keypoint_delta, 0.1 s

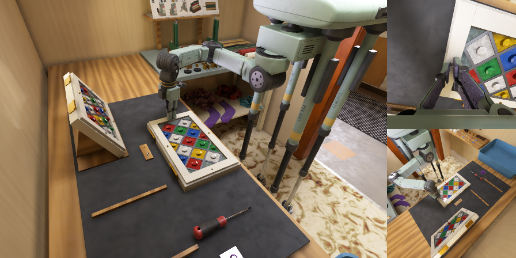R -91 555 821, 1 100 0, 66 -1 -75, 7. Base. Camera 622, 2 61 79, 100 -3 0

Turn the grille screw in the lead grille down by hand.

R499499503512500497488500500 B500500500
